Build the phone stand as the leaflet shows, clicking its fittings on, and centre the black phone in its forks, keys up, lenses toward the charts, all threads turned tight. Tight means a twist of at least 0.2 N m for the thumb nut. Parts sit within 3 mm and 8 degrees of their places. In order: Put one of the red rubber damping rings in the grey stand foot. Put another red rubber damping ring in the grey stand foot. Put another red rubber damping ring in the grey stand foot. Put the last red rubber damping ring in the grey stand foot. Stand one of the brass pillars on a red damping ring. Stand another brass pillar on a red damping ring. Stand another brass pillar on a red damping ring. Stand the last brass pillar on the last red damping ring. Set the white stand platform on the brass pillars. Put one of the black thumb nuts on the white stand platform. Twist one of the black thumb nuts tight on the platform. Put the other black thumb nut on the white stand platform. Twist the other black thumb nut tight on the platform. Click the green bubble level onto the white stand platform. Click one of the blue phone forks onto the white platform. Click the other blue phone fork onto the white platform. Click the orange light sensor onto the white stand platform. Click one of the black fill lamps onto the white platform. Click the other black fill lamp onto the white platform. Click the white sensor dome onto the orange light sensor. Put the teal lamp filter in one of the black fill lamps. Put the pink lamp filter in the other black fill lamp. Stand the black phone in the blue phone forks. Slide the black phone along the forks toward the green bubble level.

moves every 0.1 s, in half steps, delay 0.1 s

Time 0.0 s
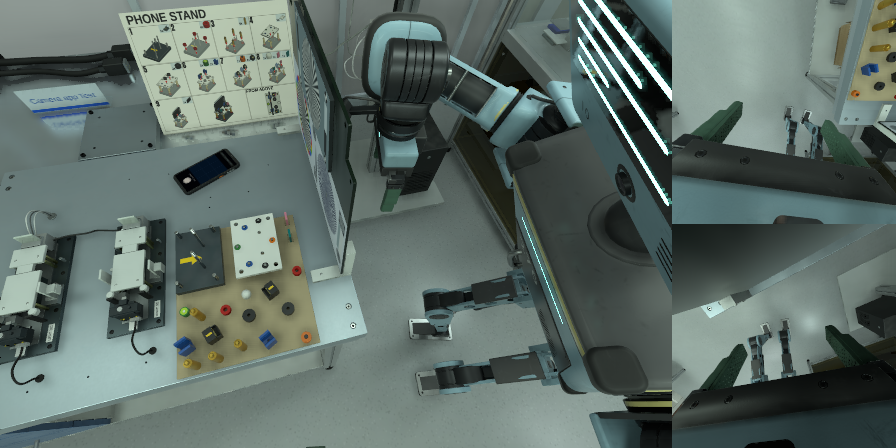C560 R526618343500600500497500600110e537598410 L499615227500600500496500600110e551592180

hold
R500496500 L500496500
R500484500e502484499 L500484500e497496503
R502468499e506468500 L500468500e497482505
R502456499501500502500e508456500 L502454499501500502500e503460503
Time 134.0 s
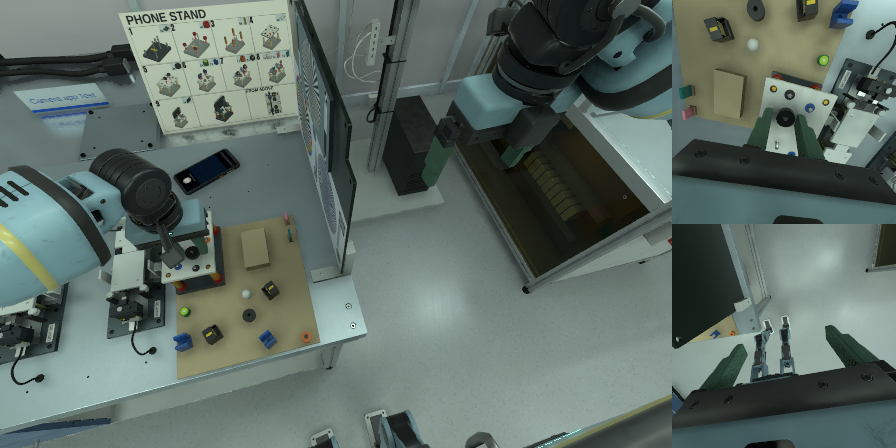C560 R548584322500600499596500529110e616563318 L437644317501600499404501473032e404568250

L499484498500498500500
L503470495500494500505
L520472480500476500500
L539486461500456500497
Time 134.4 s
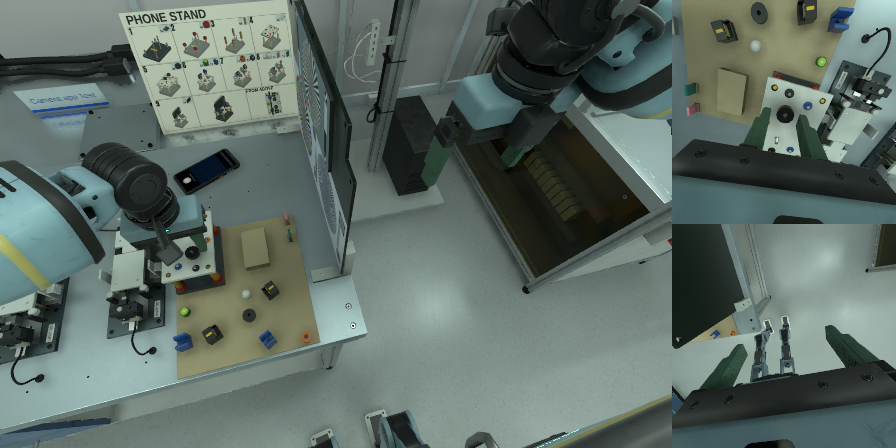C560 R547584322500600499596500529110e616563318 L438640315501600499406501465037e403567249

L554496446501438502500e493486489
L565500440499428502500e496486493
L570504434498422501500e499492498
L570508434498420501500
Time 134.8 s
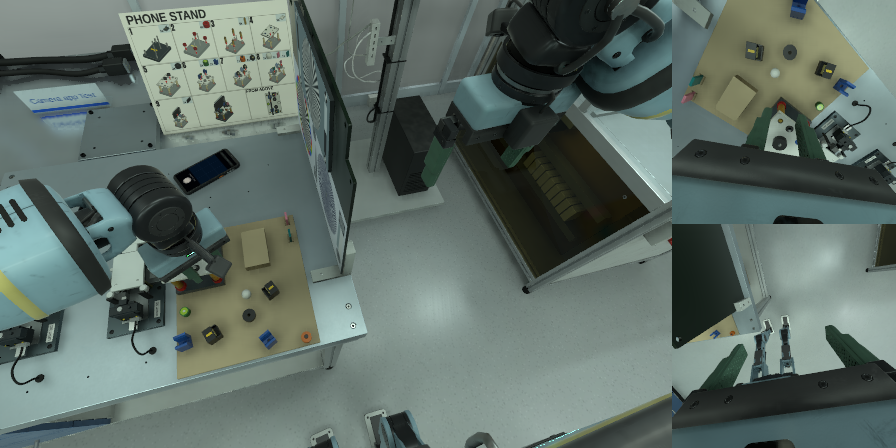C560 R548583321500600499596501529110e616563319 L452639302500600500435500424034e402564247

L562526438498428501500
L548554454500444500500
L530578472500464500500
L513588488e511542518
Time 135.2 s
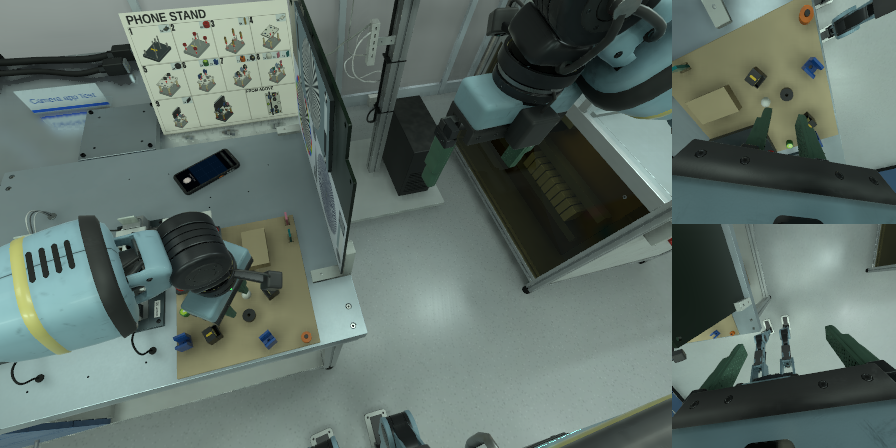C560 R548584321500600499596500529110e616563319 L462650292499600500471499404034e403570250

L503576497500496500500
L500546500
L500520500
hold
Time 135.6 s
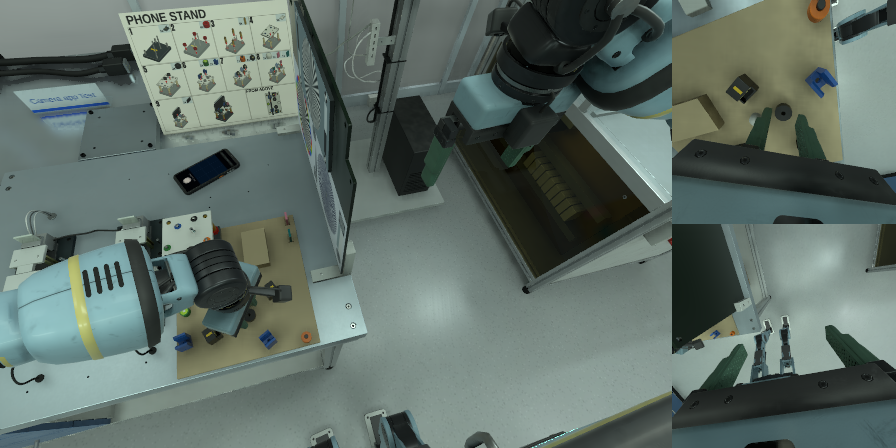C560 R547584321500600500596500529110e616563319 L462661292499600500473499404034e405575252

hold
hold
L500494500500498500500
L500490500500494500500
L500492500499474498500
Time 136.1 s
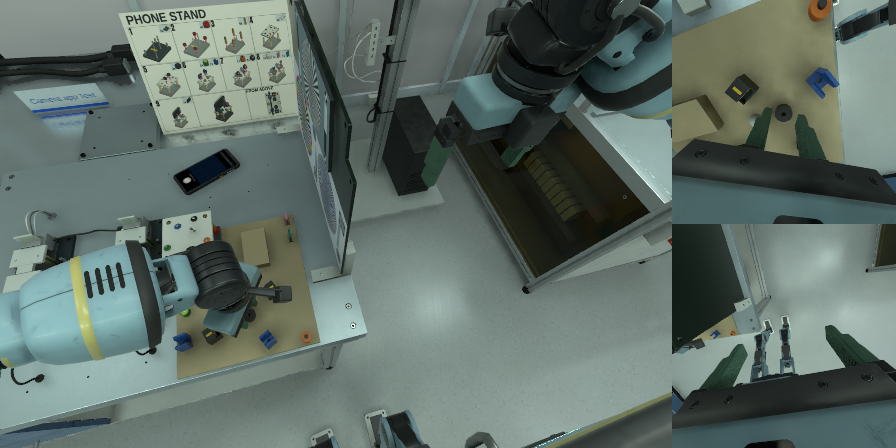C560 R547584322500600499596500529110e616563319 L462661292499600500474499403034e405575251

L498498501499452498500
L499500502500430500500
L501502502498420501500e500506500
L501502502498432499500
